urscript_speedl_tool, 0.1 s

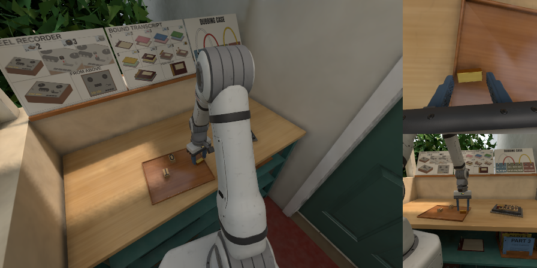R -11 658 530, 0 100 0, -77 0 -64, 54. Base. Camera 695, 0 68 73, 100 0 0

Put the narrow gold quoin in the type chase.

speedl(in_tool([-0.001, -0.001, 0.007, 0.00, 0.00, 0.00]), a=5)
rq_move(130)
set_base([0.000, 0.000, 0.00])
